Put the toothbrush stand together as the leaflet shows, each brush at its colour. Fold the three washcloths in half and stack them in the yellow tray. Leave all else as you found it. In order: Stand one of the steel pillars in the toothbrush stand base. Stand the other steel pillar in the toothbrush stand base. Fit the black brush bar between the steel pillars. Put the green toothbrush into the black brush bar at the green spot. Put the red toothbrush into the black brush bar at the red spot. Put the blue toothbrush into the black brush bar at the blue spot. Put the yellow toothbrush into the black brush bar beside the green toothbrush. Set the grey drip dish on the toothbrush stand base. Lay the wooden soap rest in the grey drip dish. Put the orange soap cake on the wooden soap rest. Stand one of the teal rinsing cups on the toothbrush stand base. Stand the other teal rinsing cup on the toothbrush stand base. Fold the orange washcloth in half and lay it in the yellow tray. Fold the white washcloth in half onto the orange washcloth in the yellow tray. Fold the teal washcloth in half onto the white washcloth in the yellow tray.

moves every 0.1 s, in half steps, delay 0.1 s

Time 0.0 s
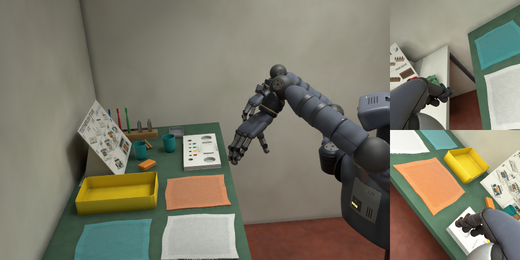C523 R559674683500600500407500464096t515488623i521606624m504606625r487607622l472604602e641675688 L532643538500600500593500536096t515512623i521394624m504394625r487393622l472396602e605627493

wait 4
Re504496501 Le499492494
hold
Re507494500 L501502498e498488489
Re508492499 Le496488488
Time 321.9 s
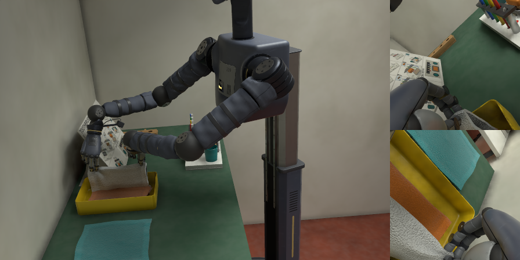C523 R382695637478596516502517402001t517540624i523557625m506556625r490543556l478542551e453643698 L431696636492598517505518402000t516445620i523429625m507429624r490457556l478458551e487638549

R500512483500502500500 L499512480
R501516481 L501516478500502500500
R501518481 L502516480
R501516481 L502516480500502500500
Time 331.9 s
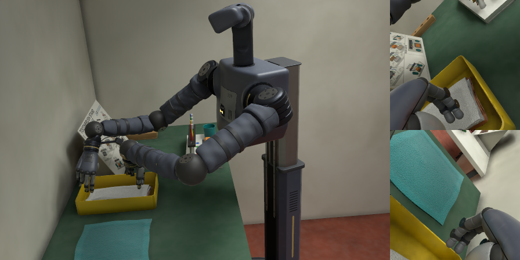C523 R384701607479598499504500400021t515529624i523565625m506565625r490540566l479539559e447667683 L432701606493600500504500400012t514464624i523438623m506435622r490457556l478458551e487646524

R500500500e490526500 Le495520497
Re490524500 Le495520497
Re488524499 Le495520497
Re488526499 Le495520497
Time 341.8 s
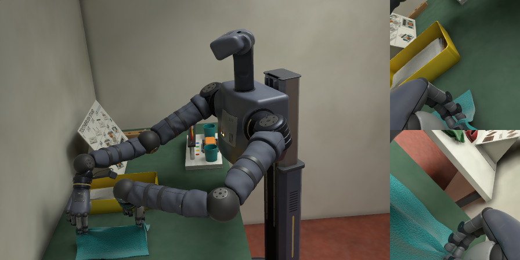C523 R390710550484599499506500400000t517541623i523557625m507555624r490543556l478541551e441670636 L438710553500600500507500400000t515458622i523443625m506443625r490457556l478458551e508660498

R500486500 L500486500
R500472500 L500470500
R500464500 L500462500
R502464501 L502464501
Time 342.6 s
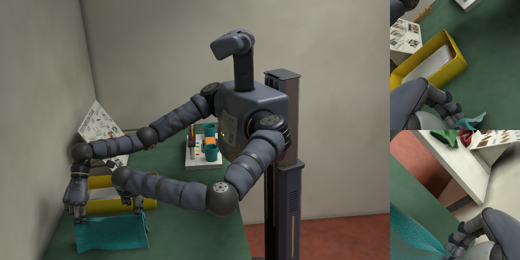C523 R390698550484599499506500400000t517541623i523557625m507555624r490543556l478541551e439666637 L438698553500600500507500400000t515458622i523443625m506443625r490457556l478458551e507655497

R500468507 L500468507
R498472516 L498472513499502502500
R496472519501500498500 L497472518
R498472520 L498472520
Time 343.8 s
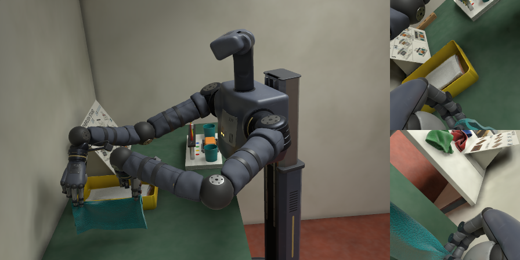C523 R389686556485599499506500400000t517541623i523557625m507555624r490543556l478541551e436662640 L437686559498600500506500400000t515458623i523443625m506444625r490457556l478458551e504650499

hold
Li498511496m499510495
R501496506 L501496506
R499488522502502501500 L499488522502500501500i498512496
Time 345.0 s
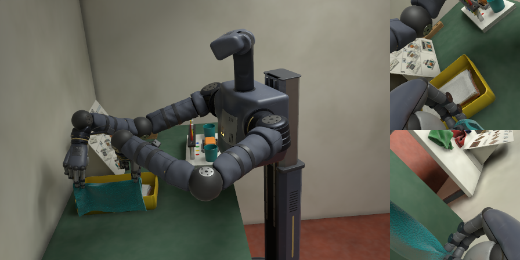C523 R387676575482598503505504400000t517541624i524557626m506555624r490543556l478541551e432662655 L435676577496600503506503400000t515459623i524444626m505444625r490457556l478458551e496646505

R495496573504502501500 L496496571504502501500
R494500577504502501500 L497500576504502501500e467496536
R494500577504502501500 L495500575506500502500
R495500575504500501500 L495498575505500503500
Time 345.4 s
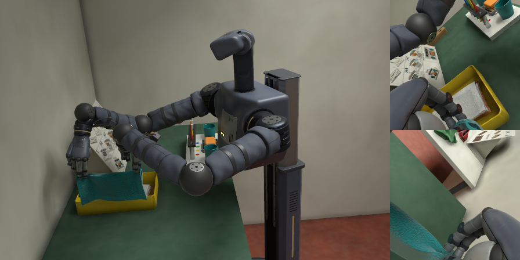C523 R386676592481598506503507400000t517541624i524557626m506554624r490543556l478541551e432664668 L434676593495600506505506400000t515459623i524443626m505444625r490457556l478458551e490646512

R497498574506500502500 L497498574505502503500
R495498575506502502500 L497498574506502502500
R497498576504502501500 L495500575506500502500
R495498575504502501500 L495500575e473492545
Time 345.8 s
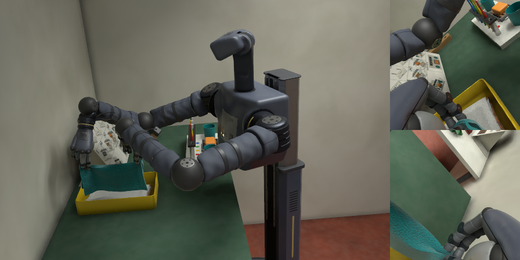C523 R385676606480598509502510401000t517541624i524557626m506554624r490543556l478541551e433665677 L433676608494599510504510401000t515458623i524443626m505444625r490457556l478458551e485646519

R495500575506502502500 L495500575503500502500
R495500575 L497498574505502503500
R496498571504500501500 L497500569506502502500
R496500554504500501500 L496500554504500501500
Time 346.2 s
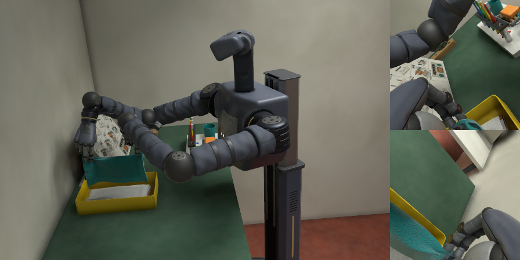C523 R384675624479597513501513401000t517541624i524557626m506554624r490543556l478541551e436666691 L432676626493599513503513401000t515458623i524443626m505444625r490457556l478458551e478646532

R498504538 L498502538504498501500
R498504530503500500500 L498504530
R498502530 L498504530e493492520
R498502530503498500500 L497502535502500501500e492480521
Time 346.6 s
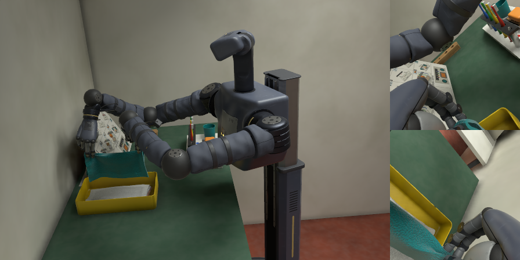C523 R383676631479597514501515401000t517541624i524557626m506554624r490543556l478541551e437666695 L431676633493599515504515401000t515458623i524443626m505444625r490457556l478458551e476647537

R497504532 L497502535504498501500e493476517
R497504532503500500500e510494524 L498504533e492474519
R497504528503500500500e509494521 L497504528e493478520
R500508517 L498508520502498501500e495486514
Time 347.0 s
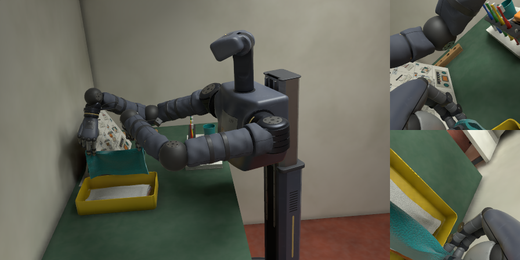C523 R382677639479596516502517401000t517541624i524557626m506554624r490543556l478541551e439665699 L430677641492598516505517402000t515458623i524443626m505444625r490457556l478458551e474642541

R501516508502498501500e503510502 L502516511e498504506
R499516504e507504507 L500514507
R499516502 L500514507
R502516504500498500500 L501518506500498500500
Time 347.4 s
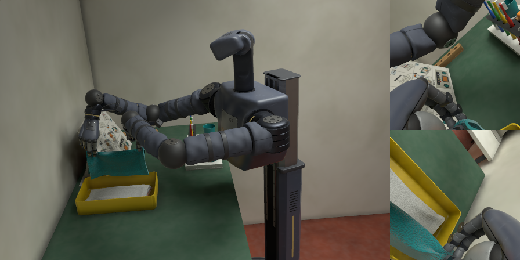C523 R382680641478596516503517402000t517541624i524557626m506554624r490543556l478541551e441666702 L430680644492598517505517402000t515458623i524443626m505444625r490457556l478458551e474642544

R502514504 L501514506
R500508503 L500508503
hold
hold
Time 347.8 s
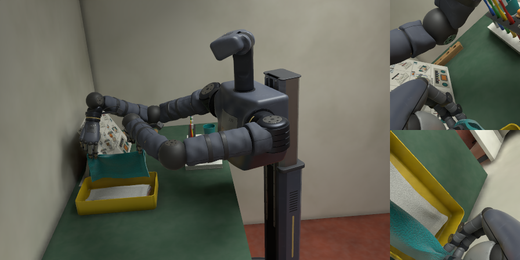C523 R382682641478596516504517402000t517541624i524557626m506554624r490543556l478541551e441667703 L430682644492598517506517402000t515458623i524443626m505444625r490457556l478458551e474643544

hold
hold
hold
hold
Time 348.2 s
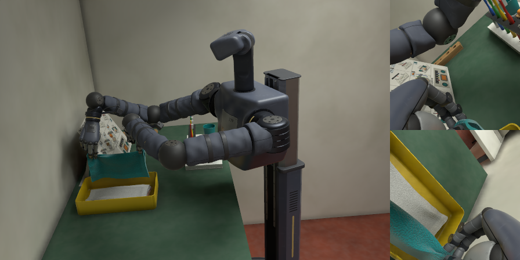C523 R382682641478596516504517402000t517541624i524557626m506554624r490543556l478541551e441667703 L430682644492598517506517402000t515458623i524443626m505444625r490457556l478458551e474643544

hold
hold
hold
hold
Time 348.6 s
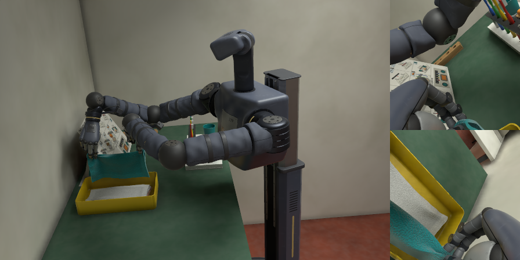C523 R382682641478596516504517402000t517541624i524557626m506554624r490543556l478541551e441667703 L430682644492598517506517402000t515458623i524443626m505444625r490457556l478458551e474643544

hold
hold
hold
hold
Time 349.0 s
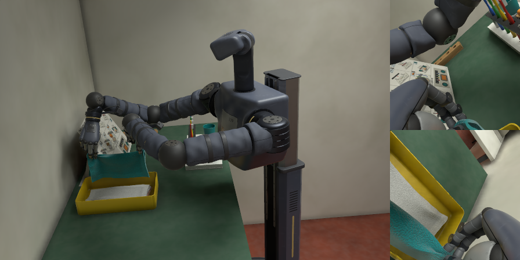C523 R382682641478596516504517402000t517541624i524557626m506554624r490543556l478541551e441667703 L430682644492598517506517402000t515458623i524443626m505444625r490457556l478458551e474643544

hold
hold
hold
hold
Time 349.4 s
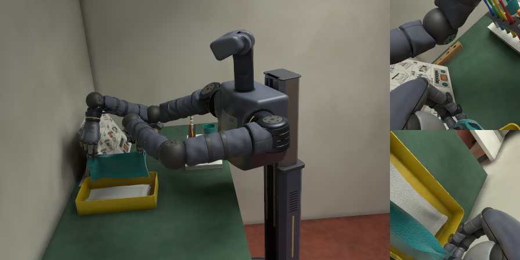C523 R382682641478596516504517402000t517541624i524557626m506554624r490543556l478541551e441667703 L430682644492598517506517402000t515458623i524443626m505444625r490457556l478458551e474643544

hold
hold
hold
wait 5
R500510500 L500510500
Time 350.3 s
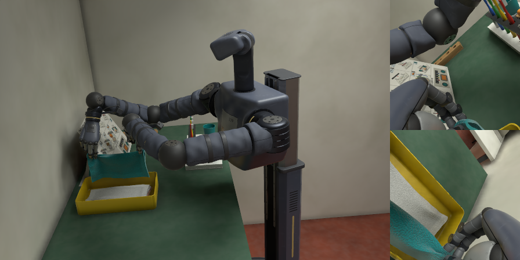C523 R382682641478596516504517402000t517541624i524557626m506554624r490543556l478541551e441667703 L430682644492598517506517402000t515458623i524443626m505444625r490457556l478458551e474643544

R499520502 L499520502
R499524504500502500500 L499524502
R499522504 L499522502500502500500
R500518497 L500518497
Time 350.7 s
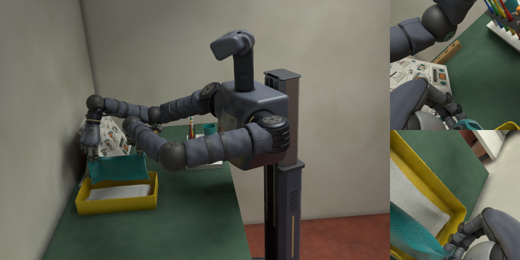C523 R382686642478596516503517402000t517541624i524557626m506554624r490543556l478541551e442668703 L430686644492598517506517402000t515458623i524443626m505444625r490457556l478458551e474645545

R501516491 L501516491
R503516490 L501516488
R501516488 L501516488
R499512487 L501512488
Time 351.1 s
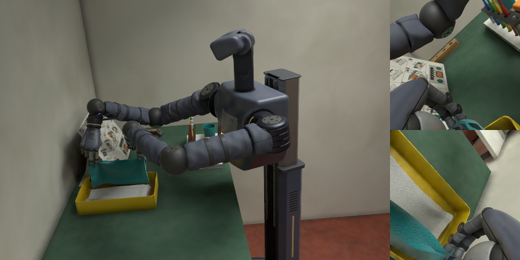C523 R382690641478596516503517402000t517541624i524557626m506554624r490543556l478541551e443670703 L430690643492598517505517402000t515458623i524443626m505444625r490457556l478458551e474647544

R502510484 L502510484
R501508481 L501508481
R501508481 L502508480
R500508483500502500500 L502508480500502500500
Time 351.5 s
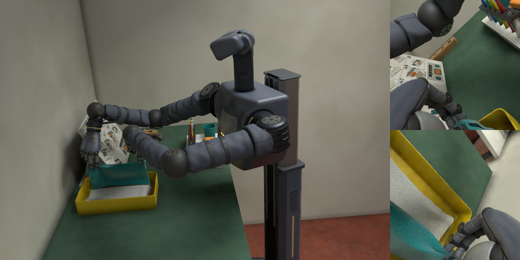C523 R382692637478596516503517402000t517541624i524557626m506554624r490543556l478541551e442671701 L430692640492598517505517402000t515458623i524443626m505444625r490457556l478458551e475649541

R502508484 L501510481
R502510484 L500510483
R502512484 L502512484e505500486
R500514486500502500500 L502514484500502500500
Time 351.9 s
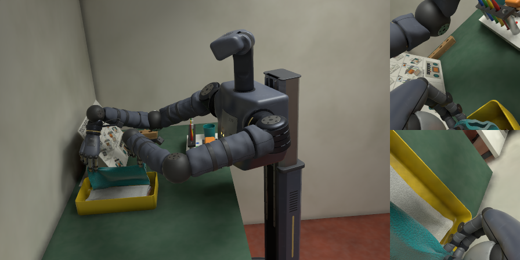C523 R382695633478596516502517402000t517541624i524557626m506554624r490543556l478541551e442673699 L431695635492598517504517402000t515458623i524443626m505444625r490457556l478458551e476651537

R500514486 L500514483
R500514486 L502514484
R500512486 L502512484
R502512487500502500500 L502512484500502500500
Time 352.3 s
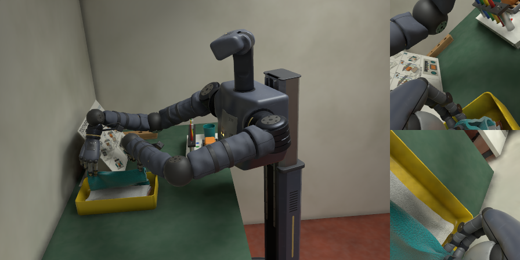C523 R382697630479596517501517402000t517541624i524557626m506554624r490543556l478541551e442674697 L431698632492598517504517402000t515458623i524443626m505444625r490457556l478458551e477652535

R502514487 L502514484
R502518484 L500518483
R501522481 L499522480
R501522478 L501522478
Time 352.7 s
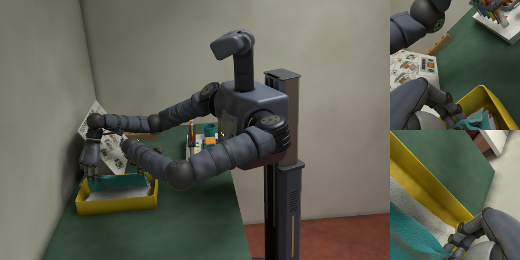C523 R383701627479596517500517402000t517541624i524557626m506554624r490543556l478541551e442675695 L431701629492598517503517402000t515458623i524443626m505444625r490457556l478458551e479655533

R501522478 L502522480
R501522478 L502522480
R501520481 L501520481
R501512488 L501512488
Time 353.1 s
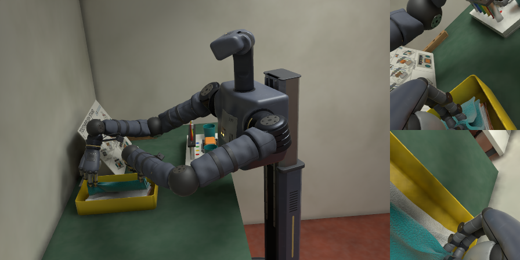C523 R383706622479596517500517402000t517541624i524557626m506554624r490543556l478541551e442678691 L431706624492598517503517402000t515458623i524443626m505444625r490457556l478458551e481659529

hold
L500500500
hold
R500500500 L498500499
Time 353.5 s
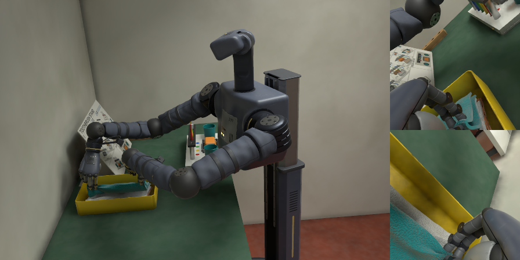C523 R383707621479596517500517401000t517541624i524557626m506554624r490543556l478541551e442678691 L431707623492598517503517402000t515458623i524443626m505444625r490457556l478458551e482659529

R500506493 L500506493
R502512487 L502512487
R502514484 L502514484
R502514484 L502514484
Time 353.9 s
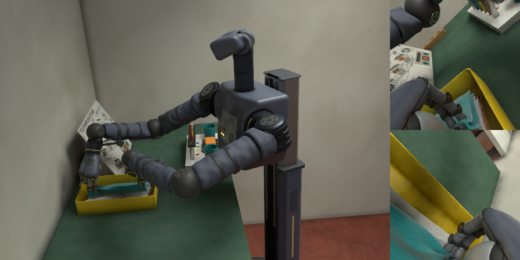C523 R383709619479596517500517402000t517541624i524557626m506554624r490543556l478541551e442679690 L431709621492598517503517402000t515458623i524443626m505444625r490457556l478458551e483661528

R502514484 L502514484
R502514484 L502514484e505500489
R502512484 L502512484
R502510487 L502508487
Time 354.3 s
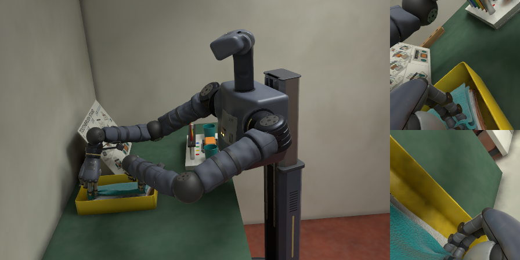C523 R383712616479596517500517401000t517541624i524557626m506554624r490543556l478541551e442680688 L431712618492598517503517402000t515458623i524443626m505444625r490457556l478458551e484661526

R502508487 L504510488
R502508487 L502510487
R502508487 L500508486
R501508488 L502508487
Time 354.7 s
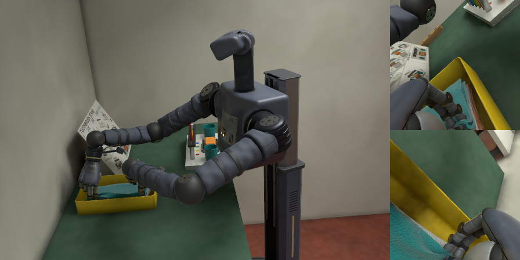C523 R384714613479596517500517401000t517541624i524557626m506554624r490543556l478541551e442681685 L432714615492598517503517402000t515458623i524443626m505444625r490457556l478458551e485663524

R500506493
L501502498
hold
hold
hold
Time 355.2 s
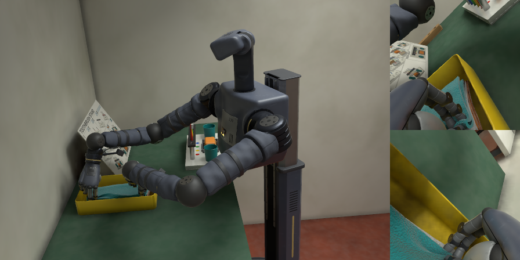C523 R384715612479596517500517401000t517541624i524557626m506554624r490543556l478541551e442681684 L432715613492598517503517402000t515458623i524443626m505444625r490457556l478458551e486663523

R502498501493498500500t501518493i498489496 L500498500493500500500t503484494i498510496m500509496
R502498501486498500500t500509496i499495497m500498498r500499502l500500501 L500498503486498500500t502493497i499505498m501503498r500502502l500501501
R500498503488498499500t499496499i500503499m500506500r500498507l500499503 L500498503488498499500t501506500i500497499m501496499r500502506l501502505
Rt498489501i500507500m500510501r500498505l501498507 Lt500512501i500493499m501492500
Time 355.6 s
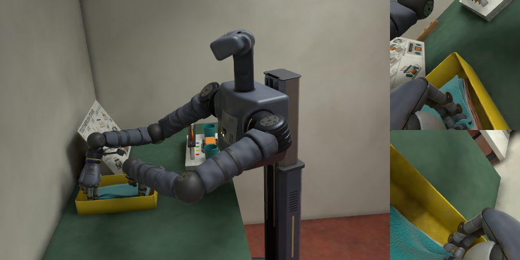C523 R384715612479597510502510401002t516540623i524558625m506556624r490541559l478541552e443683686 L432715614493599510504510401002t515459623i524443625m506443625r490459558l478459553e484660525

Rt498487501i500507500m500510501r500499503l500499504 Lt500513502i500492500m500492501r500501504
R500500497t499491501m500506501r500500502 Lt500508501m500495501r500500502l500500502
Rt500497500i500502500m500501500r500500502l500500502 Li500498500m500499500r500500502
Rr500500502 Lr500500502l500500502
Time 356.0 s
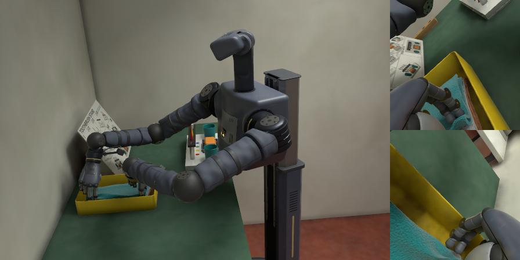C523 R384715612479597510502510401021t515529624i524565625m506565625r490540563l478540557e443683686 L432715613493599510504510401021t515471624i524435625m506435625r490459563l478460557e484660525

Ri500499500r500500502 Lr500500502
Rt500501500r500500502l501500501 Lt500499500r500500502l500500502
Rr500500502 L500498500
R501498498499500502500 L500496497497500500500
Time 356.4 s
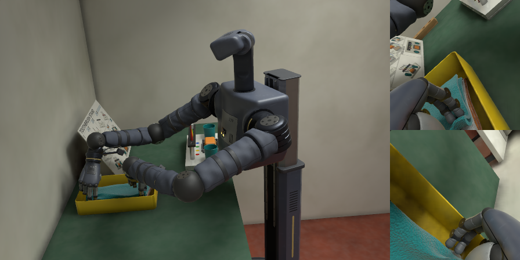C523 R384715612479597510502510401020t515529624i524564625m506564625r490540565l479540559e443683686 L432715613493599510504510401020t515471624i524436625m506436625r490459565l478460559e484660525

R501496496497500500500 L501496496l501501501
R499494494496500499500 L501496496496500499500
R500494493496498499500 L500496493496500499500
R500490493494498501500 L500490493494500501500
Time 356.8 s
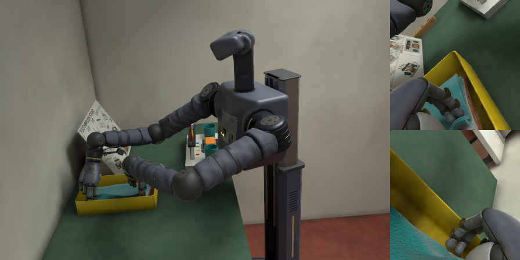C523 R384714611479598507502508400019t515529624i524564625m506564625r490540566l479540559e443683686 L432714612493600507504507400020t515470624i524435625m506436625r490459566l479461560e484658525

R500486493 L500486493494500501500
R502486494496500499500 L499484494496500499500
R502482494496498499500 L502482494496500499500
R504470491496498499500 L504470491496500499500
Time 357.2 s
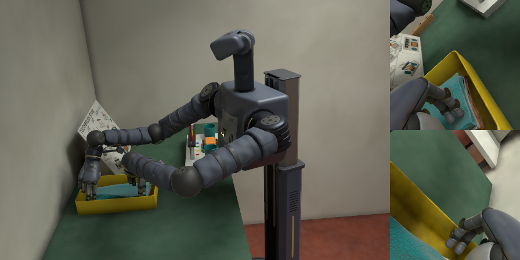C523 R384711609479598503503504400019t515530624i524564625m506564625r490540566l479540559e443682686 L432711610493600503504503400020t515470624i524435625m506436625r490459566l479461560e483655524

R506454487496500499500 L506456487496500499500e501466488
R508448486496500499500 L508448486496500499500e502462487
R506450487494498501500 L508450486e501462488
R506472492 L505470493497500500500e499476494
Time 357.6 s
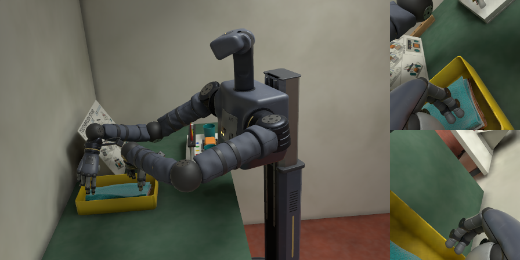C523 R385700606479598500504500400019t515530624i524564625m506564625r490540566l479540559e441679685 L433701607493600500504501400020t515470624i524435625m506436625r490459566l479461560e483647521

R501490498 Le501496498
hold
hold
hold
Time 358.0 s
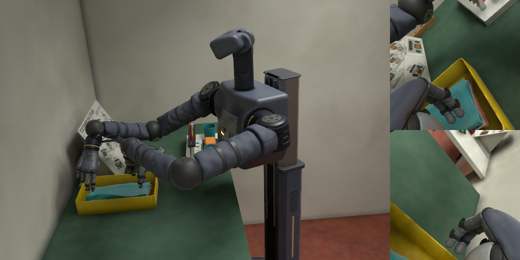C523 R385699606479598499504500400019t515530624i524564625m506564625r490540566l479540559e441679685 L433700607493600499504500400020t515470624i524435625m506436625r490459566l479461560e484647521

hold
R499508522500500497500
R498518545501500496500
R498522555502502494500
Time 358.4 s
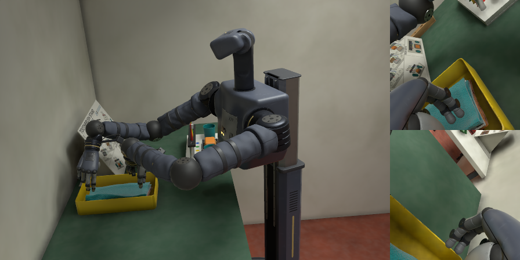C523 R385701610480598499504500400019t515530624i524564625m506564625r490540566l479540559e442679688 L434700607493600500504500400020t515470624i524435625m506436625r490459566l479461560e483647521

R499520553500500493500
R499518553500500493500
R498520550500500493500
R500522534
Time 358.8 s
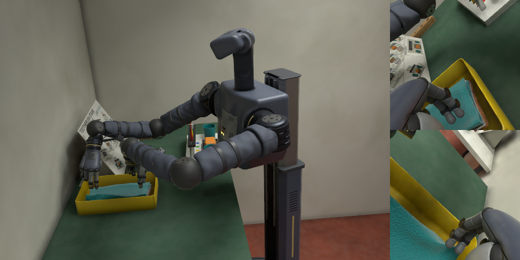C523 R385705621485599500504500400019t515530624i524564625m506564625r490540566l479540559e444680693 L434700607493600499504500400020t515470624i524435625m506436625r490459566l479461560e483647521

R499526519
R499526509
R500526507
R500526510
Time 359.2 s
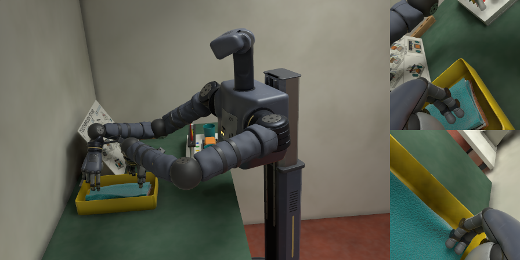C523 R385711625486599499504500400019t515530624i524564625m506564625r490540566l479540559e447682697 L433700607493600499504500400020t515470624i524435625m506436625r490459566l479461560e483647521

R501522508
R502514497
R500504486
R501500478
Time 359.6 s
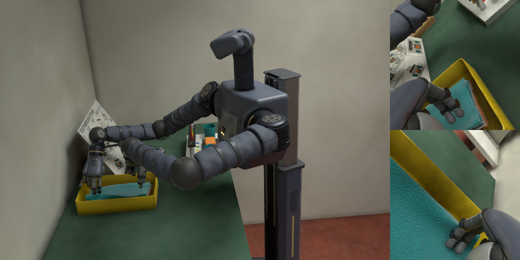C523 R385715625486599500504500400019t515530624i524564625m506564625r490540566l479540559e448683696 L434700607493600499504500400020t515470624i524435625m506436625r490459566l479461560e483647521

R501500478
R502500480
R501500481
R499500480
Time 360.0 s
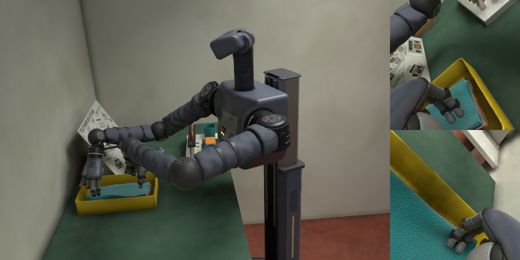C523 R385715620486599500504500400019t515530624i524564625m506564625r490540566l479540559e447683693 L434700607493600499504500400020t515470624i524435625m506436625r490459566l479461560e483647521

R501500478
R502500480
R501500481
R499500480
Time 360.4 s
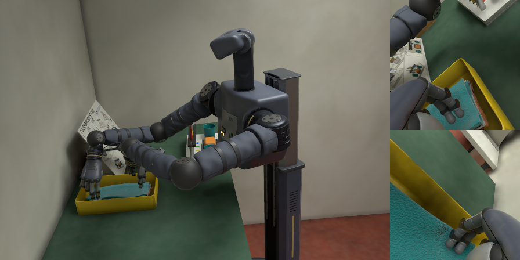C523 R385715616486599500504500400019t515530624i524564625m506564625r490540566l479540559e446683690 L434700607493600499504500400020t515470624i524435625m506436625r490459566l479461560e483647521

R501498481
R500490486
R501480491
R500474493
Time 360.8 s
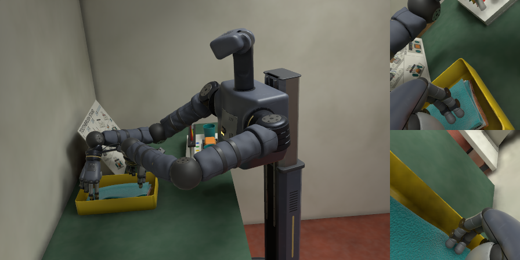C523 R385713613486599500504500400019t515530624i524564625m506564625r490540566l479540559e444683688 L433700607493600499504500400020t515470624i524435625m506436625r490459566l479461560e483647521

R501472491
R502466484499500504500
R502458477500500507500
R504454473500500510500
